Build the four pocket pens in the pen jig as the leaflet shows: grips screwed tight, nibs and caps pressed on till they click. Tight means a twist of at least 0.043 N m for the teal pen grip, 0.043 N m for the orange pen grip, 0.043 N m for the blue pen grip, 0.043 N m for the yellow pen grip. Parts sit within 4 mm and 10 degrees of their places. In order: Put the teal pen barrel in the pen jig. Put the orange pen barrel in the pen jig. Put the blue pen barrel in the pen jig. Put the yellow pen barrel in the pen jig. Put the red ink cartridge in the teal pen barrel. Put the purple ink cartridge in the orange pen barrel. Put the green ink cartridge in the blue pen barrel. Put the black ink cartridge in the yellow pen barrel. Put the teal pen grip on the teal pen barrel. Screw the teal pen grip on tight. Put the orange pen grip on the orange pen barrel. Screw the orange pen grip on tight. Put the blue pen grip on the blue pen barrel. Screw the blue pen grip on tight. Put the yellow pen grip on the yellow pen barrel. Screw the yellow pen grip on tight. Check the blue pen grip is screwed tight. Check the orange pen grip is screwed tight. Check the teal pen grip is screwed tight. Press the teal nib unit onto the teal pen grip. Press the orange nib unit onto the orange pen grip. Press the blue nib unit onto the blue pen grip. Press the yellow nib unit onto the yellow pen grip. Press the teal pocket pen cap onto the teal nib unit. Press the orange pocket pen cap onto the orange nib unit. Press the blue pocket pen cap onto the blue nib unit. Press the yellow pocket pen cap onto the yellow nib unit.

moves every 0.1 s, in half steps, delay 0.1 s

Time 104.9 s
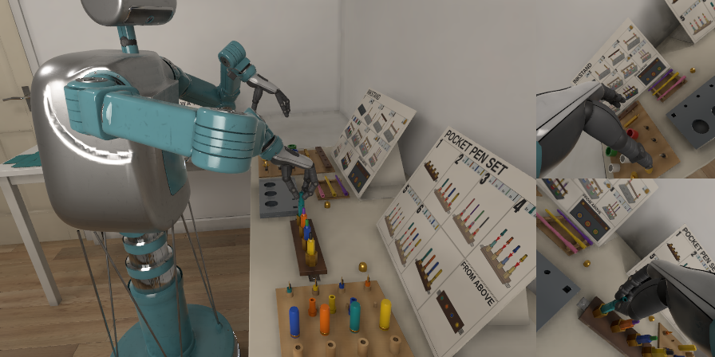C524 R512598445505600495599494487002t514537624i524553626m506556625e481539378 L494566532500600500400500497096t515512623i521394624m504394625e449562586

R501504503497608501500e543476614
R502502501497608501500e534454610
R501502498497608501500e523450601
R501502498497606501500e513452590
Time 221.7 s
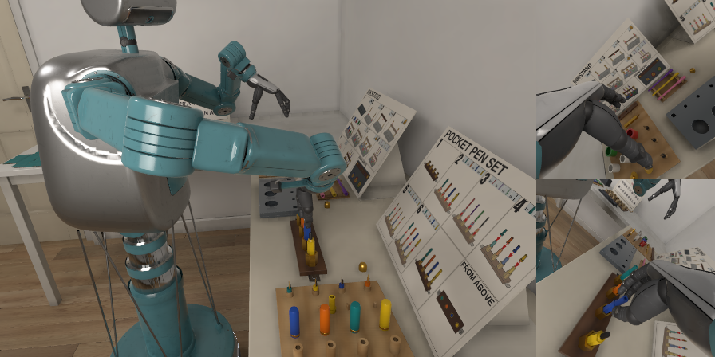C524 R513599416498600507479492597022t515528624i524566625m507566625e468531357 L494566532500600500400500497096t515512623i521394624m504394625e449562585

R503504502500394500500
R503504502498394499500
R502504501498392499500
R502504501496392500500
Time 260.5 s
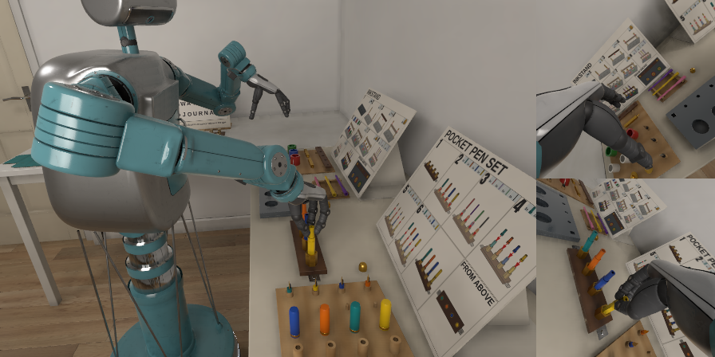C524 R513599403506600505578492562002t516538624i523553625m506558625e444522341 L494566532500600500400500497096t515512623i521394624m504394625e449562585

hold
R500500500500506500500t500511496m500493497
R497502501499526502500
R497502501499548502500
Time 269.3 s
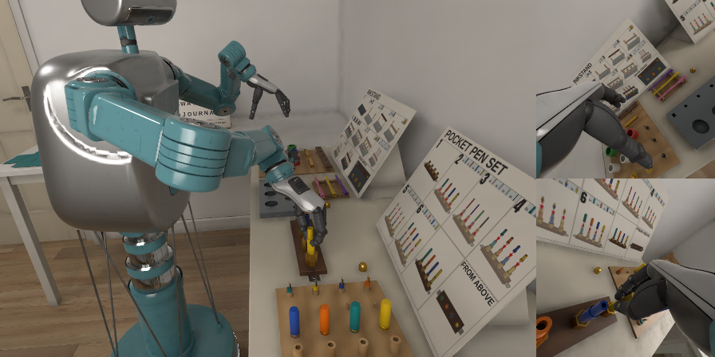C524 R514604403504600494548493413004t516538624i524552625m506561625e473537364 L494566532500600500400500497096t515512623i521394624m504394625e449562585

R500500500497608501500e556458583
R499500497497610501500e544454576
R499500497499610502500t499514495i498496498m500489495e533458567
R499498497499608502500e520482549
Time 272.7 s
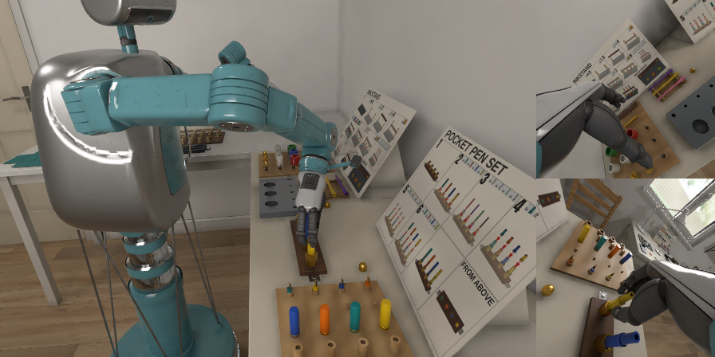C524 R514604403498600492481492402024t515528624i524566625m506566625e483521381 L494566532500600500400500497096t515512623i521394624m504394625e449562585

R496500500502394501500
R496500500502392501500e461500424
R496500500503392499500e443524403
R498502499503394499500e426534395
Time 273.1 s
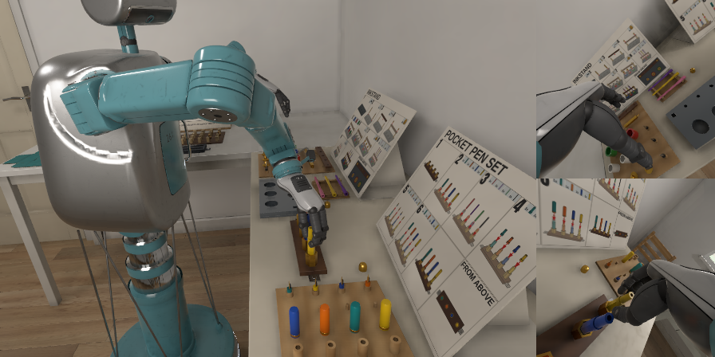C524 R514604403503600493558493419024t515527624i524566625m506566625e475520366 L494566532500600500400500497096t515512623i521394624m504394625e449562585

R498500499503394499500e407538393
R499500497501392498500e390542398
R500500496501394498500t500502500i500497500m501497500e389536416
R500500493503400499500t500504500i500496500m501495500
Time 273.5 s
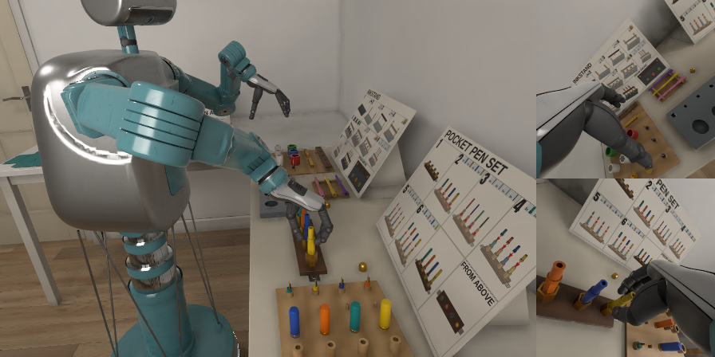C524 R513604404506600498599494486024t515528624i524566625m506566625e453528346 L494566532500600500400500497096t515512623i521394624m504394625e449562585

R501500494503406499500i500496500m500495500
R503500495503420499500t500503500i500495500m500495500
R502500497503436499500t500503500i500495500m499500500e490488497
R504498498503454499500i500495500m500501500
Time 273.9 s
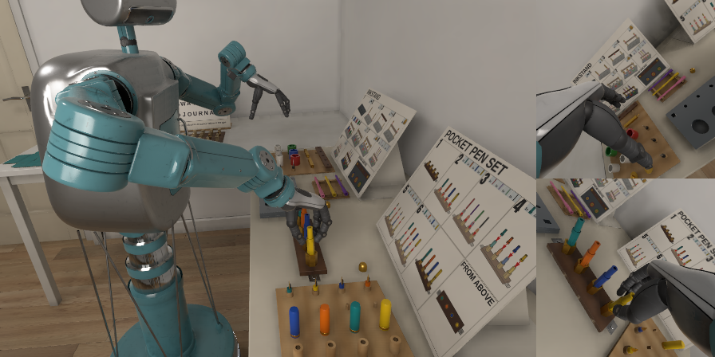C524 R513604403506600503587493549014t515532624i524560625m506561626e445526341 L494566532500600500400500497096t515512623i521394624m504394625e449562585

R504498498501476498500t500503501i500495500
Rt500503501i500495500
Rt500504500i500495500
Rt500502499i499499499m500499499
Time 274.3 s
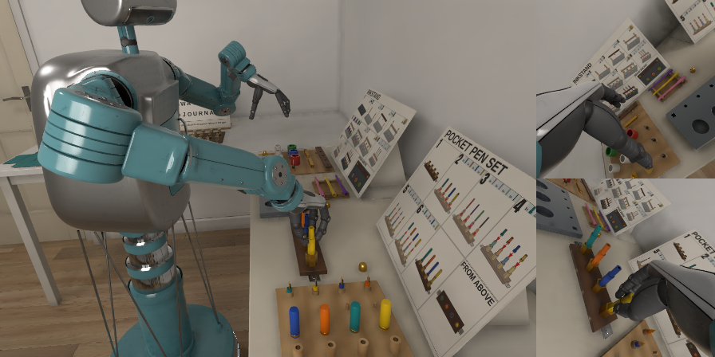C524 R513603403506600505578492562009t515534625i524555626m506562626e445524341 L494566532500600500400500497096t515512623i521394624m504394625e449562585

Rt500505498i499498499m500497499
R500502500499508502500t501509497i499497498m500495498
R500502500499530502500t501513496i499494498m500494498e490524494
R500502500499552502500
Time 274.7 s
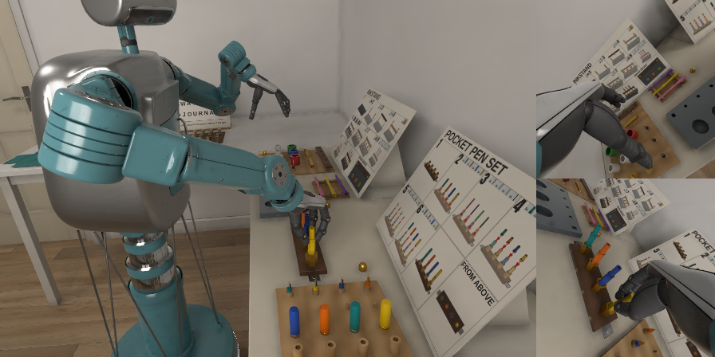C524 R513604403506600504581493558006t516536624i524553625m507562625e444527341 L494566532500600500400500497096t515512623i521394624m504394625e449562585

R500502500500572500500m499493497
R502500501499588497500t501512496m499492497
R503500502499600497500t502514495m499490496
R504500500500606500500t502515494i499497498m500489495
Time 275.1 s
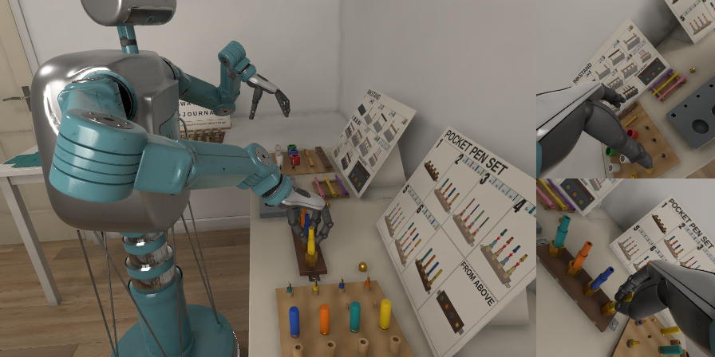C524 R513604403507600500600493505003t515538624i523550624m506563626e451532344 L494566532500600500400500497096t515512623i521394624m504394625e449562585

R504500498500608500500t503513495i499499499
R503500499498610499500t503514495m499488495
R502500497497610501500t502514495i500501501e583516585
R500500496496610502500t501512496i500499500e576492588
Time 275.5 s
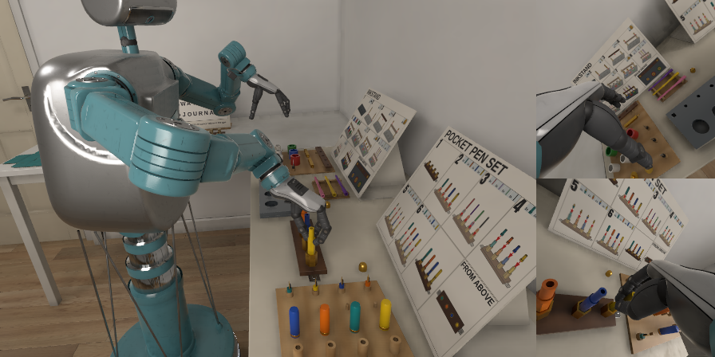C524 R514604404506600496573493432000t516540623i522547622m507563626e469537360 L494566532500600500400500497096t515512623i521394624m504394625e449562585

R499500497496610502500t499508497i500500501m500490496e568470590
R499500497496610502500t499510496i500501500m500489495e555458585
R499500495497610501500t499511496m500487495e542456575
R497500494499610502500t501513495m499486494e530462564
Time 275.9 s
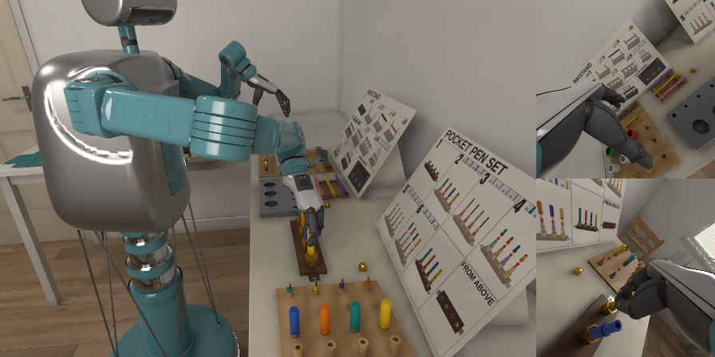C524 R515604404500600492500492400000t514540623i522544621m507564626e482530378 L494566532500600500400500497096t515512623i521394624m504394625e449562585

R496500495499610502500i501505502m499485493
R496500495499610502500t504515495i501506503e510502531
R496502495500608500500
R494500494500608500500i502508504
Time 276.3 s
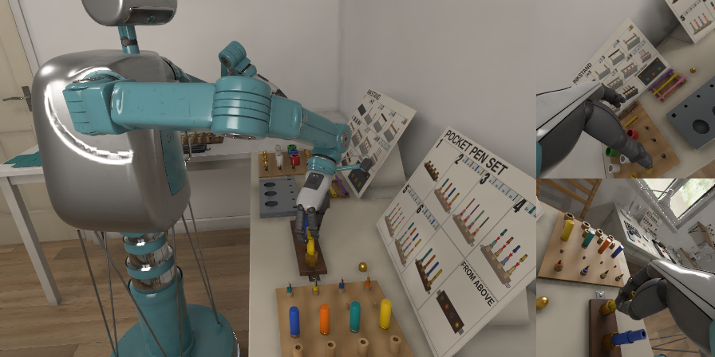C524 R515603403494600494427492432000t512540623i521541620m507564626e485529386 L494566532500600500400500497096t515512623i521394624m504394625e449562585

R493502496500596500500m498484493
R493502496500578500500i502510505
R493502500500550500500
R493502500500522500500t508515495i502509505m500484493
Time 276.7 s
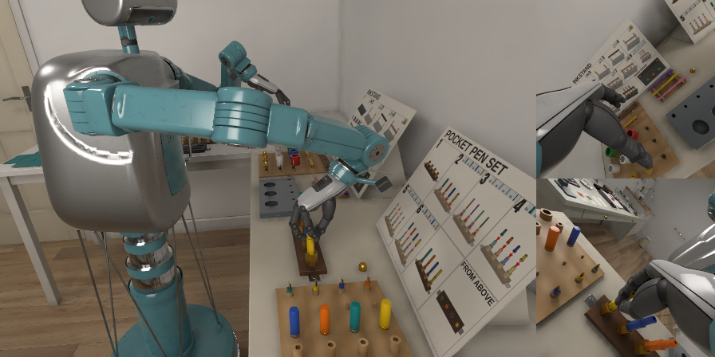C524 R515603402492600499401491490000t510541623i521541620m505563626e484533383 L494566532500600500400500497096t515512623i521394624m504394625e449562585

hold
R494502503
Rt508515494m499487494
Rt507514495i502509504m499488495
Rt503506498i501504502m500494498
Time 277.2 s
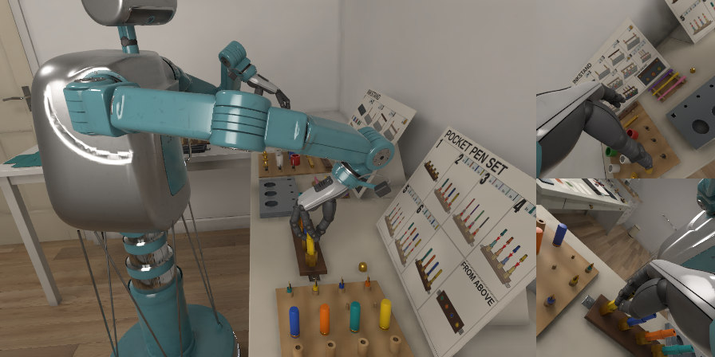C524 R515603403491600499401491495000t510541623i521541621m506563626e484534383 L494566532500600500400500497096t515512623i521394624m504394625e449562585

R492500502t500499500i500500499m501500500
Rt500499500i500501500m501501500
Rt501499500i501503501m500502500
Rt502499500i501505502m500503500
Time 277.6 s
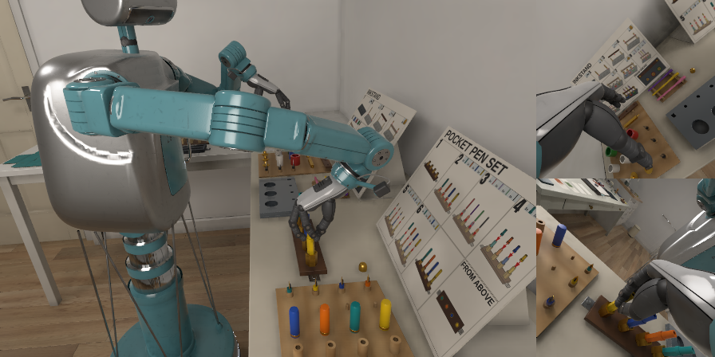C524 R515603402491600499401491495000t508537623i520539619m506564626e484533383 L494566532500600500400500497096t515512623i521394624m504394625e449562585

Rt502498500i502508502m500504500
Rt505492500i503523505m500506499
Rt506492501i505529506m500503499
Ri503529507m500500499
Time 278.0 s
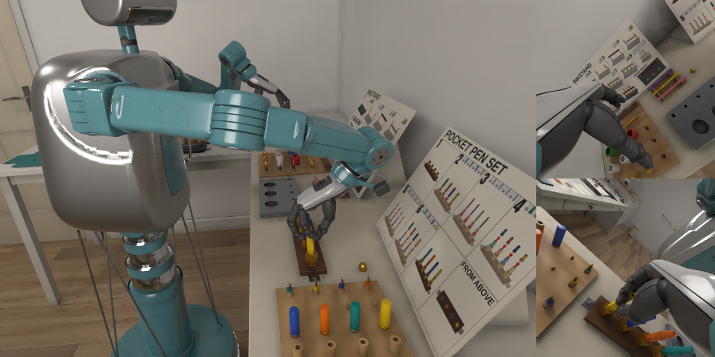C524 R515603402491600499400491495012t512531624i521546618m506570625e484533383 L494566532500600500400500497096t515512623i521394624m504394625e449562585

Rt503497501i502533507m500497500
R495506501i502533507m500496500
R493506500i502535507
R498508496i502521504m500499500
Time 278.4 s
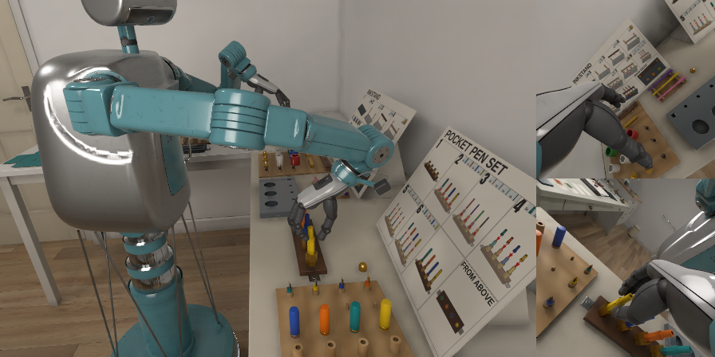C524 R514603403491600499401491495029t515528624i523578625m506566625e484533383 L494566532500600500400500497096t515512623i521394624m504394625e449562585

R505502491i501493501
R505502491i500484500
R502500492i500485500
hold
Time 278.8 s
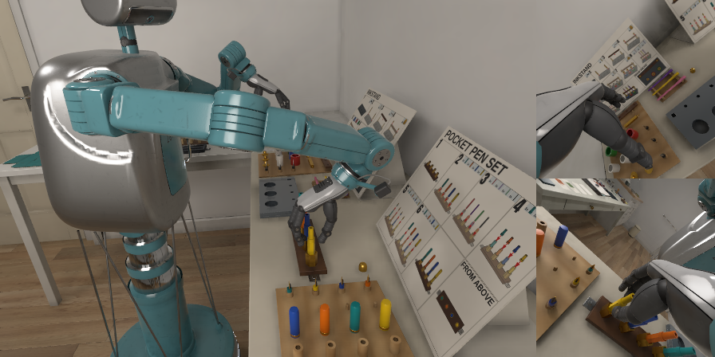C524 R515603401491600499401491495024t515528625i524569626m506566625e484533382 L494566532500600500400500497096t515512623i521394624m504394625e449562585

R501500498i500497500
hold
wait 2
R500500504
R497500510
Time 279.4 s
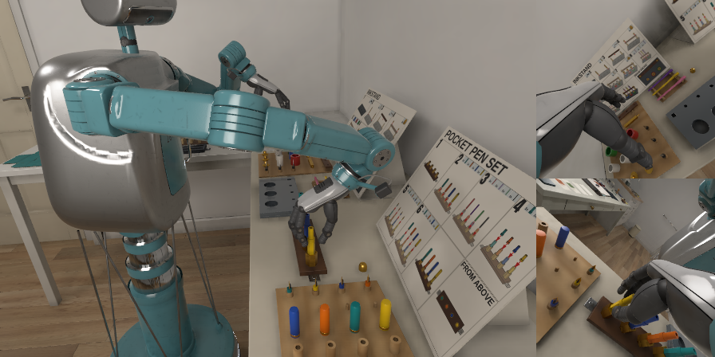C524 R515603401492600499401491495023t515528625i524566626m506566625e484533382 L494566532500600500400500497096t515512623i521394624m504394625e449562585

R496502511
R497502510
hold
R499500502
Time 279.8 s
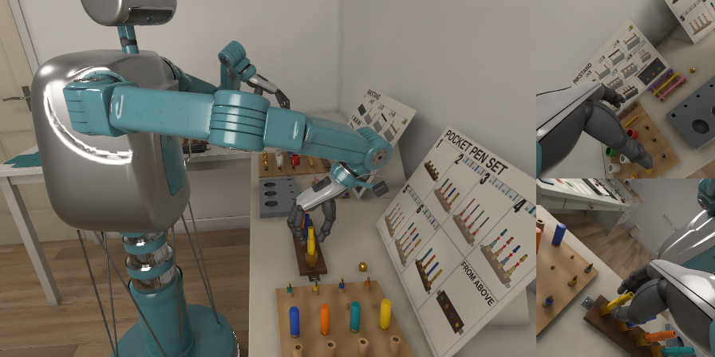C524 R514603403492600499401491494023t515528625i524566626m506566625e484534383 L494566532500600500400500497096t515512623i521394624m504394625e449562585

Rt500503500i500496500m500497500
Rt500505500i500494500m500495500
Rt500505500i500494500m500495500
Rt500505500i500494500m500495500
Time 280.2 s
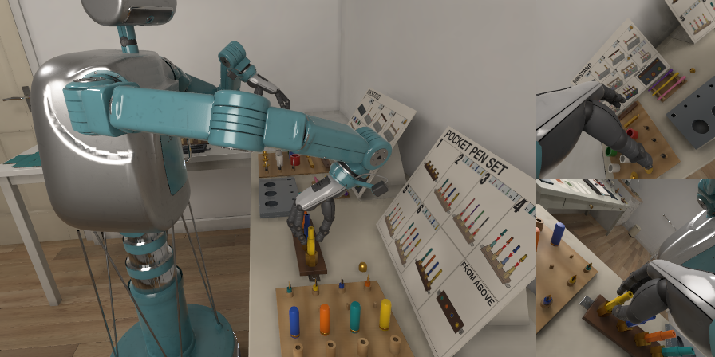C524 R514603403492600499401491494016t515531625i524562626m506562625e484533383 L494566532500600500400500497096t515512623i521394624m504394625e449562585

Rt500505500i500494500m500495500
Rt500500499i499498500m500495500
Rt500500499i499499499m500495500
Rm500495500
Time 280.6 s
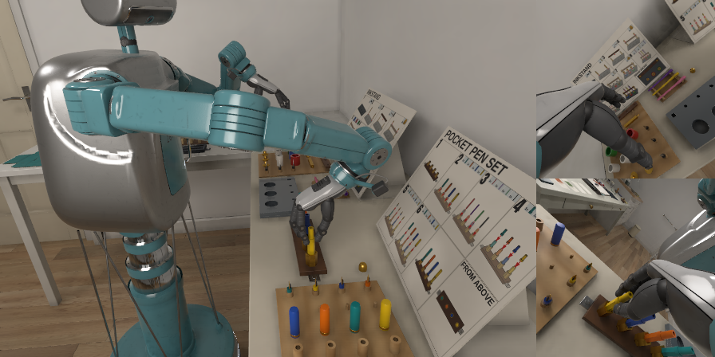C524 R514603403492600499401491495010t515533625i524559626m506557626e484533382 L494566532500600500400500497096t515512623i521394624m504394625e449562585

Rt501506499i499495499m500499499
Rt502514497i499491498m500497498
Rt502517495i498490497m500495497
Rm499494497
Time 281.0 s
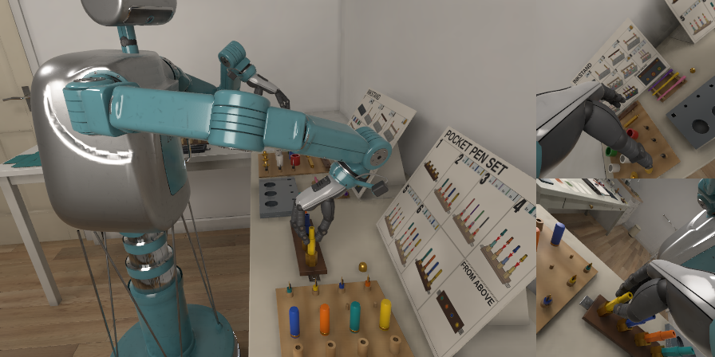C524 R514603403492600499401491494007t515534624i524558626m506555625e484533382 L494566532500600500400500497096t515512623i521394624m504394625e449562585

Rt502515495i498489496
Rt502515495m499493497
Rt502516495m500494497
Ri497489496
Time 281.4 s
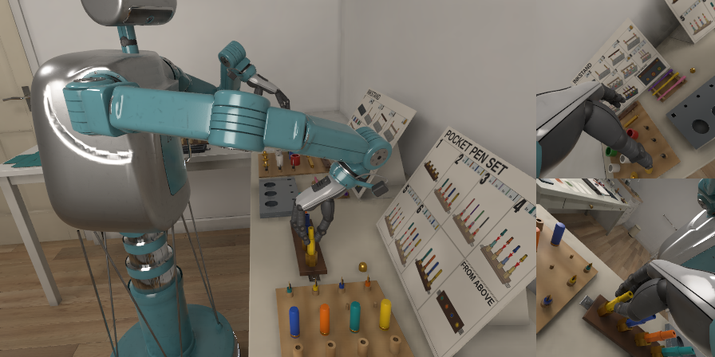C524 R514603403492600499401491495005t514535624i525557626m506553624e484533382 L494566532500600500400500497096t515512623i521394624m504394625e449562585

Ri496488496
R500500500500504500500t503517494
R500500500500524500500i496487495
R501500498500550500500
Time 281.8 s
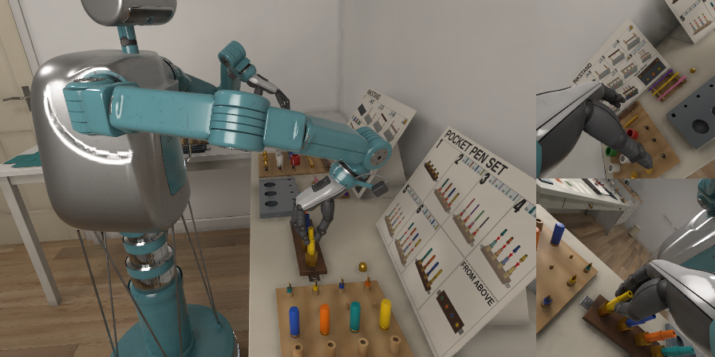C524 R514603403492600499400492498005t514536624i525558627m506553624e483534382 L494566532500600500400500497096t515512623i521394624m504394625e449562585

R499500497500574500500e482500460
R499500497501590498500t504518494i497486495
R500500496501596498500t506520493i497486495m500494497
R499500497500598500500
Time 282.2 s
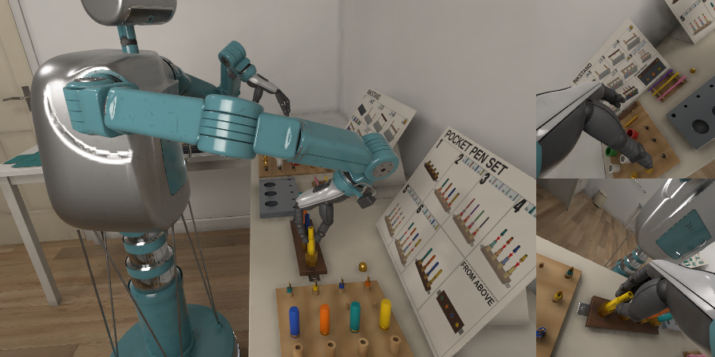C524 R514604403493600504415492552005t511536624i524557626m506554625e477534370 L494566532500600500400500497096t515512623i521394624m504394625e449562585

R499500497500600500500t509520493m499491496
R498500496502600501500i497486494
R498498496503598499500e423484421
R495498497501596498500t513517494i496485494m500495498
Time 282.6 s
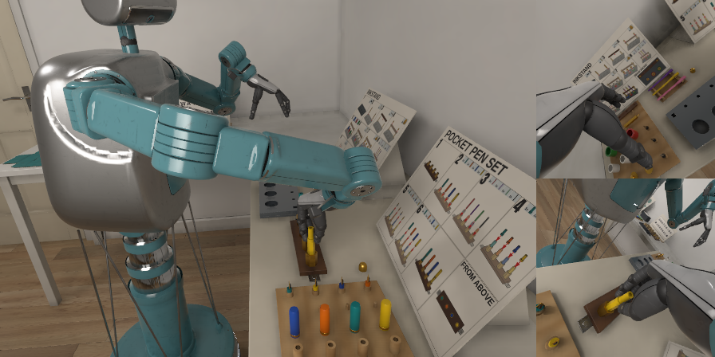C524 R515604403497600507472492596000t508540623i525556626m505550623e463532353 L494566532500600500400500497096t515512623i521394624m504394625e449562585

R495498497500582500500t509515494i496488495m500497498
R494498499502564501500
R492500498502536501500t509514495i497486495m500494497
hold
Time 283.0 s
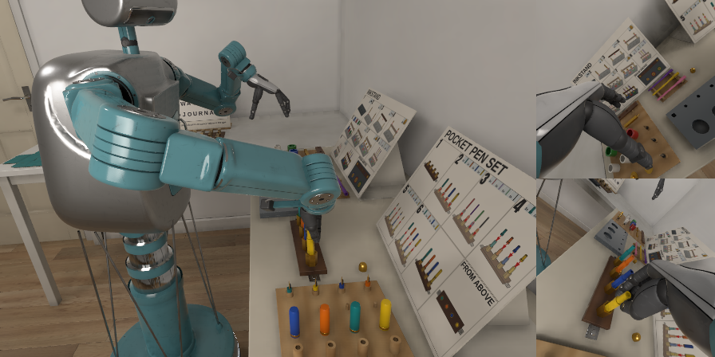C524 R515603403501600508527492596000t507544621i524556626m506552624e452529345 L494566532500600500400500497096t515512623i521394624m504394625e449562585

hold
hold
Rm499491496
R492500498498500499500t510515495
hold
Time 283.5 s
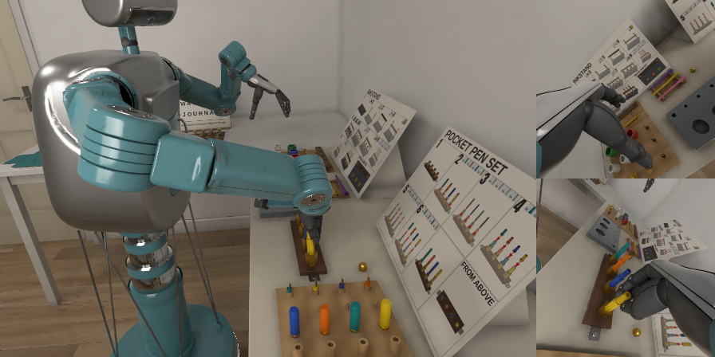C524 R515603403502600508529492595000t507543622i525555626m506553625e452529345 L494566532500600500400500497096t515512623i521394624m504394625e449562585

Ri496486495
Rm500490495
hold
hold
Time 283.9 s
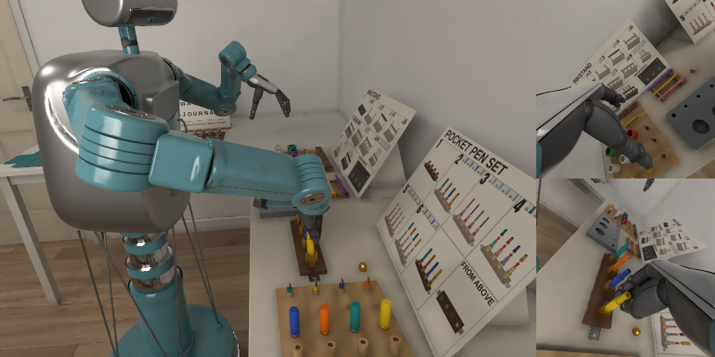C524 R515603403502600508530492595000t507543622i526555627m507553625e452529345 L494566532500600500400500497096t515512623i521394624m504394625e449562585

R498500499500500500500t510516494
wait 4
Rt509511496i496490496m499492496
Rt508499500i499499498m499502498
Rt507486502i499507499m500511500
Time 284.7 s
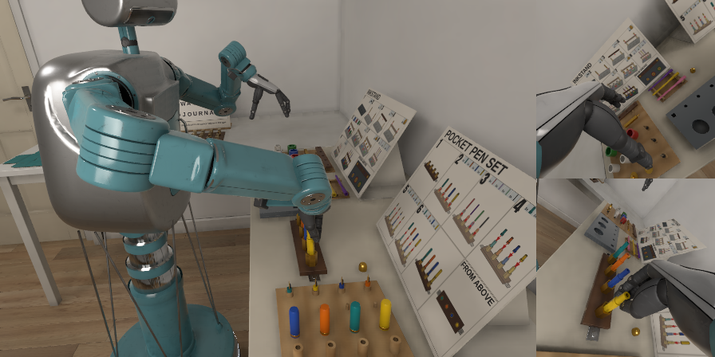C524 R515603403503600508530491595000t508543622i524556626m507554625e452529345 L494566532500600500400500497096t515512623i521394624m504394625e449562585

Rt507484502i501511500m500513501
Rt507484502i500510499m500510501
Rt505490501i499506500
Rt501498501i499501500m500501500
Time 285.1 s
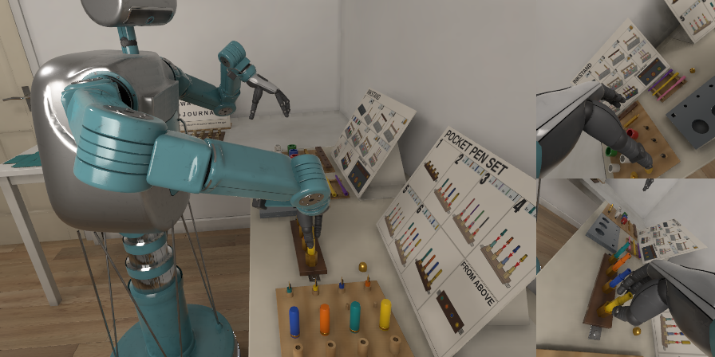C524 R514603403502600508530492595026t516525624i524567625m507566625e451529344 L494566532500600500400500497096t515512623i521394624m504394625e449562585

Rt499502500
hold
Rt499502500
hold
Rt500501500
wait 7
R498500499499472502500
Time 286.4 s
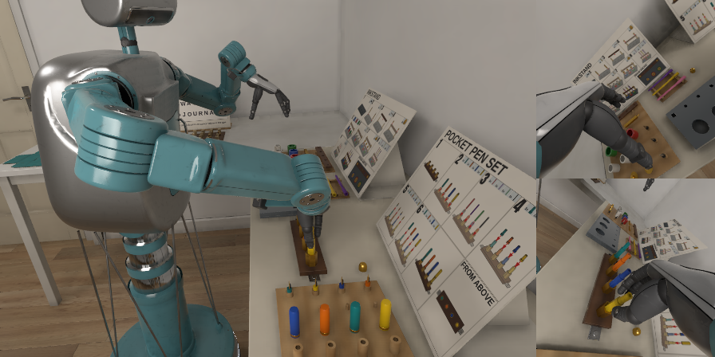C524 R515603403502600508530492595023t515528625i524566626m507566626e452529345 L494566532500600500400500497096t515512623i521394624m504394625e449562585

R497502498499442502500
R501502498500418500500
R503502499500402500500
R502500501500396500500
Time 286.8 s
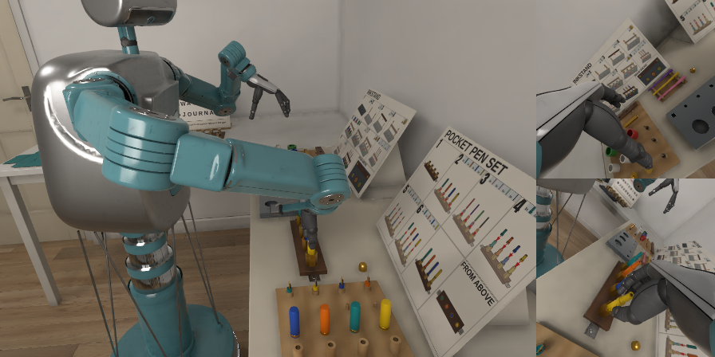C524 R514603402499600508483492598023t515528625i524566626m507566626e464533354 L494566532500600500400500497096t515512623i521394624m504394625e449562585

R502500501500394500500
R502500501499392502500
R502500504497392501500e562500596
R501500503497394501500
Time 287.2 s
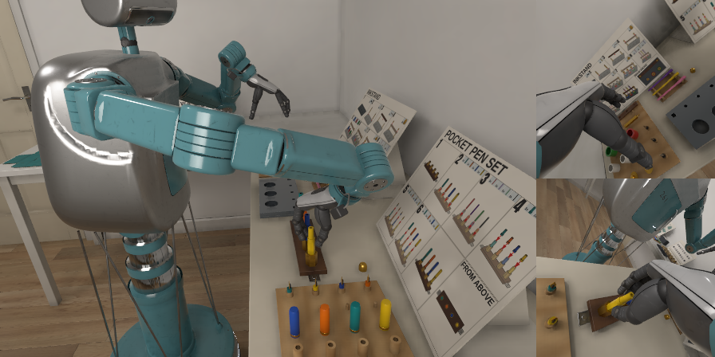C524 R514603403493600506418491556023t515528625i524566626m507566626e479535372 L494566532500600500400500497096t515512623i521394624m504394625e449562585

R502500501498394499500
R502500501498394499500
R501500503498394499500
R501500503498392499500
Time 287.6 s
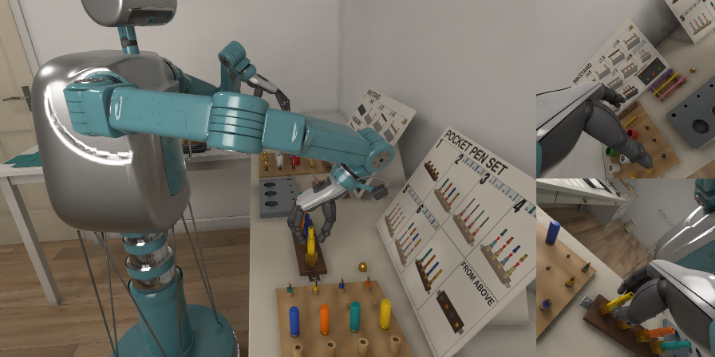C524 R514604403492600500402492481023t515528625i524566626m507566626e484533384 L494566532500600500400500497096t515512623i521394624m504394625e449562585

R499500502498392499500e504466509
R499500502498394499500
R497500501500396500500
R497500501500396500500
